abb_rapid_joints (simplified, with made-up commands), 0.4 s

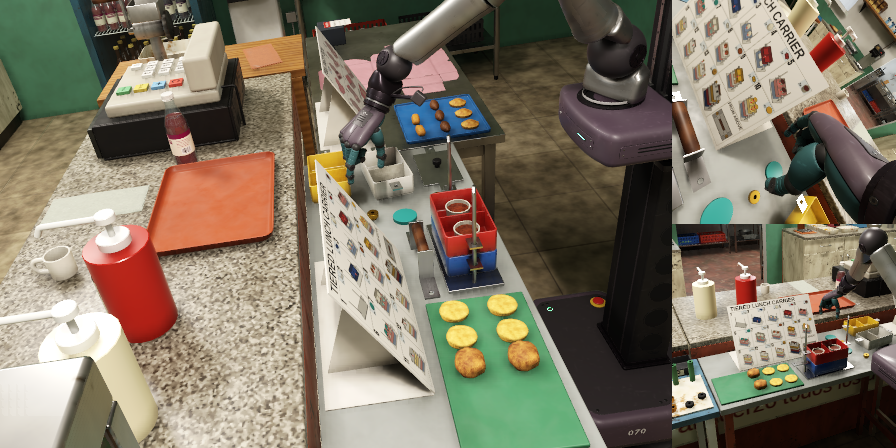R joints -26 44 -38 95 81 41 -94, 623 58 183, 2 -4 -100, 83 56 0, 49, tips 15 3 125, 15 90 126, 6 43 74, -10 40 66, -21 39 59. Torso joints 754. Base. Camera 688 1254 872, 1 -83 -56, -99 7 -13
MoveAbsJ [-26.0,43.6,-38.3,95.1,81.3,41.0,-94.5], v10, fine, tool0;
g_MoveTo 48.7;
Set_thumb [14.9,3.2,124.5];
Set_index [14.6,90.4,125.7];
Set_middle [6.3,43.3,74.1];
Set_ring [-9.8,40.4,65.8];
Set_little [-21.1,39.4,59.0];
Set_torso [754.5];
Set_base [0.0,0.0,0.0];

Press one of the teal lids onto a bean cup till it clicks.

MoveAbsJ [-14.6,59.4,-34.2,80.3,88.4,42.6,-102.3], v300, fine, tool0;
g_MoveTo 48.5;
Set_thumb [14.9,3.7,124.5];
Set_index [14.7,90.1,125.7];
Set_middle [6.3,43.5,73.4];
Set_ring [-9.9,40.4,65.6];
Set_little [-21.7,39.5,58.6];
Set_base [0.2,-0.2,0.0];
